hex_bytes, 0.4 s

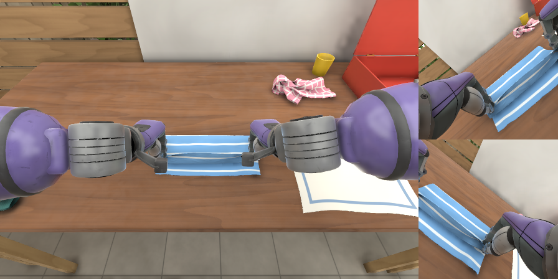R 114 392 298, -1 99 10, -9 -10 99, 0, tips 15 40 125, 21 53 126, 4 51 126, -12 47 122. L -120 391 296, 2 99 13, -14 13 -98, 0, tips 15 -42 125, 21 -49 125, 4 -50 126, -13 -47 122. Base. Head 0 49. Camera 427, 0 75 66, 100 0 0

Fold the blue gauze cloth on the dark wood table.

8077B988A800800800FFF80080080080080080080080080080080080080683F87F800800800FFF800800800800800800800800800800800800800800800800800
